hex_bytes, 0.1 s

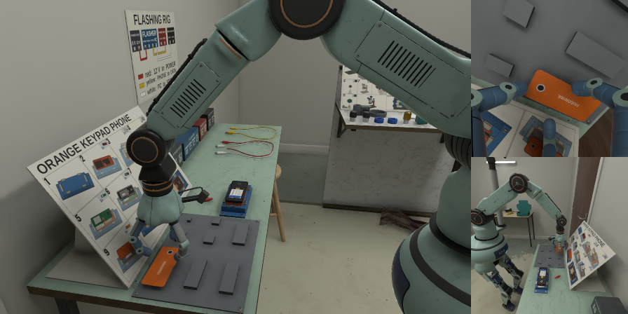R -157 462 536, 0 100 0, -21 0 -98, 62, tips 0 -39 141, 34 19 141, -34 19 141. Base. Camera 496, 0 41 91, 100 1 0

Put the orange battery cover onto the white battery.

7FE7FB82C7F38037EF900800800800800800800800800800800800800
